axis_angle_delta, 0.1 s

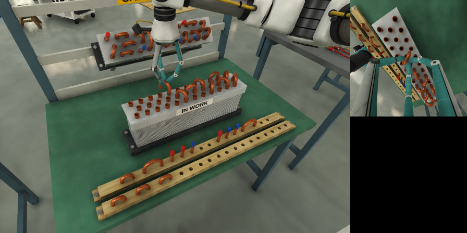R 609 -112 225, -1 0 -100, 52 -86 -1, 9, tips 0 -19 199, 6 4 199, -6 4 199. Base. Camera 85 134 620, 62 -34 -70, -46 -89 2

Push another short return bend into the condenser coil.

position: 0.7 -0.1 -1.8; rotation: -0.19 -0.19 -0.96 1.6; gripper: 0.0; thumb: 0.0 0.2 -0.1; index: -0.2 -0.1 -0.1; middle: 0.2 -0.2 -0.1
base: 0.0 0.0 0.0
